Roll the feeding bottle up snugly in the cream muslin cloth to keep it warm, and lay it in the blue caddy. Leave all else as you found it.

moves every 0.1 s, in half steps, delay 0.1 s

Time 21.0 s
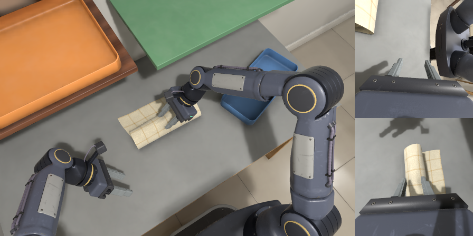C566 R485713348445580477450491586039e568619322 L459705291563578494545458421059e437619229

R479498543
R474488547
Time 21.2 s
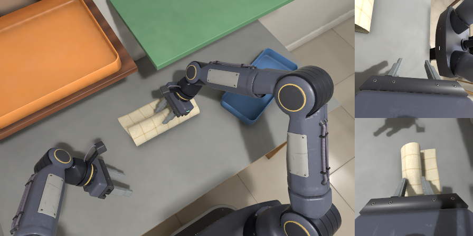C566 R482714353446581477450491586039e565622324 L459705291563578494545458421059e437619229

R472490549
R471494551
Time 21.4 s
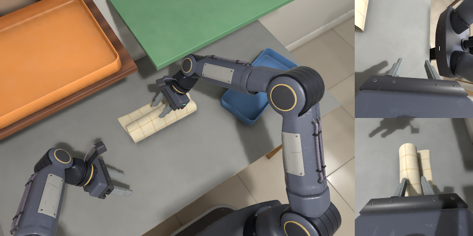C566 R479713359446581477450492586039e562625326 L459705291563578494545458421059e438619229

R471500551
R472504549
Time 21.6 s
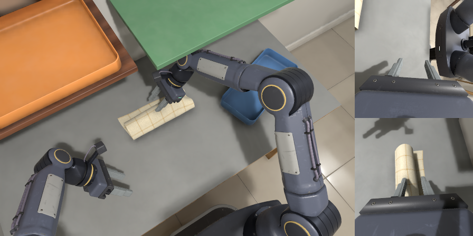C566 R476712364446581476450492586039e558629328 L459705291563578494545458421059e438619229

R475508546
R488494521503500502500
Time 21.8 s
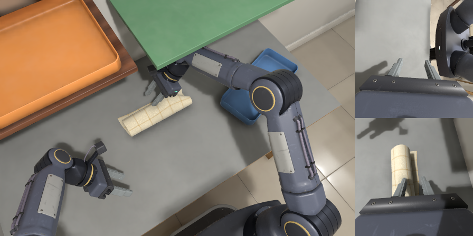C566 R472712370446581476450492586039e555634330 L459705291563578494545458421059e438619229

R507476493505500503500
R524472461508502506500
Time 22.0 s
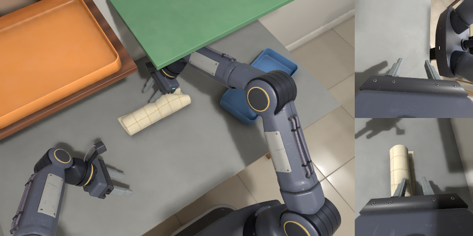C566 R472711371445581477450491586039e553636331 L459705291563578494545458421059e437619229

R536480438513502506500
R544494426513500506500
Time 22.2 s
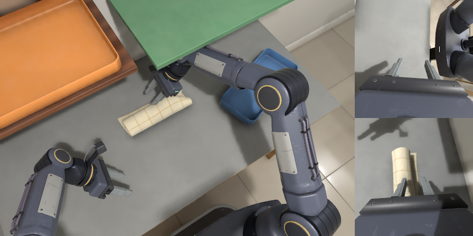C566 R475708366443580480451487586039e557630328 L459705291563578494545458421059e438619229

R544506426512498508500
R541520431512500508500
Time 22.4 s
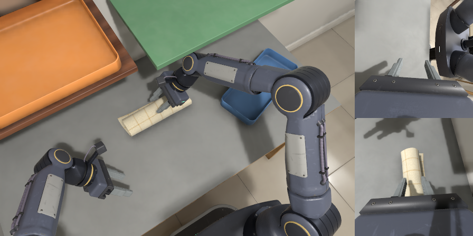C566 R479708358441580484451481585039e563623324 L459705291563578494545458421059e438619229

R537528436510500507500
R524520461
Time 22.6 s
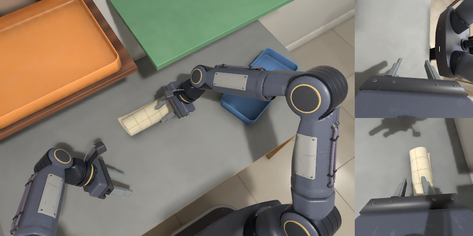C566 R483711351439578488452476584039e569618321 L459705291563578494545458421059e437619229

R509506487
hold
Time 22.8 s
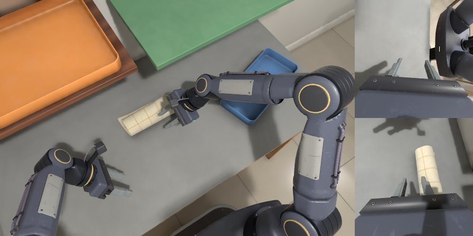C566 R485713348438578489452474584039e572617321 L459705291563578494545458421059e437619229

hold
hold
hold
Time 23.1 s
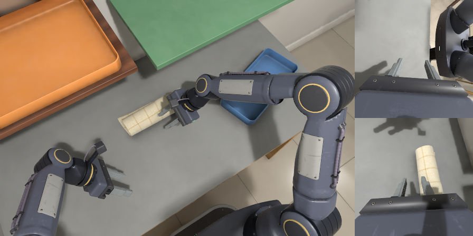C566 R485713348438578488452474584039e572617321 L459705291563578494545458421059e437619229

hold
R499534502
R496560507
